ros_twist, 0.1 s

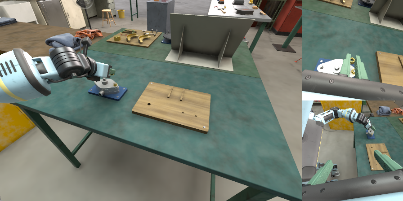R 345 -166 397, 14 81 -57, 98 -4 19, 110. L 678 303 114, 81 -15 -57, -18 -98 0, 12. Camera 207 18 423, 72 16 -68, 22 -98 0

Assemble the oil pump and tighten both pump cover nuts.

right_twist: {linear: {x: 0.000, y: 0.000, z: 0.000}, angular: {x: 0.00, y: 0.00, z: 0.00}}
right_gripper: {position: 0.110}
left_twist: {linear: {x: -0.005, y: 0.196, z: -0.010}, angular: {x: -0.01, y: -0.01, z: 0.17}}
left_gripper: {position: 0.000}
